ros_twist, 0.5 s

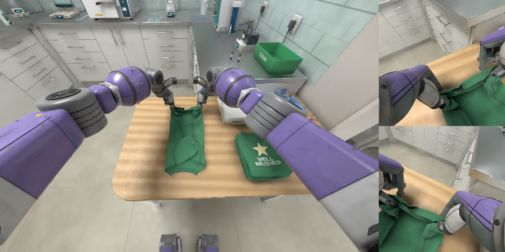R 662 -50 830, -34 23 -91, 94 4 -34, 0, tips 16 39 123, 17 55 124, 7 45 63, -10 43 56. L 657 85 830, -32 -26 -91, -94 -4 34, 0, tips 16 -38 123, 16 -54 124, 6 -45 63, -10 -43 56. Base. Head 0 52. Camera 160 0 1311, 62 0 -78, 0 -100 0

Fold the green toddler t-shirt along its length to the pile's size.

right_twist: {linear: {x: 0.008, y: 0.001, z: -0.001}, angular: {x: 0.01, y: -0.05, z: 0.00}}
right_gripper: {position: 0.000}
right_thumb: {thumb_x: 0.000, thumb_y: 0.000, thumb_z: 0.000}
right_index: {index_x: 0.000, index_y: 0.000, index_z: 0.000}
right_middle: {middle_x: 0.000, middle_y: 0.000, middle_z: 0.000}
right_ring: {ring_x: 0.000, ring_y: 0.000, ring_z: 0.000}
left_twist: {linear: {x: 0.006, y: -0.001, z: -0.002}, angular: {x: 0.02, y: -0.03, z: -0.02}}
left_gripper: {position: 0.000}
left_thumb: {thumb_x: 0.000, thumb_y: 0.000, thumb_z: 0.000}
left_index: {index_x: 0.000, index_y: -0.002, index_z: 0.002}
left_middle: {middle_x: 0.000, middle_y: 0.000, middle_z: 0.002}
left_ring: {ring_x: 0.000, ring_y: 0.000, ring_z: 0.002}
cmd_vel: {linear: {x: 0.000, y: 0.000}, angular: {z: 0.000}}
head: {pan: 0.00, tilt: 0.00}
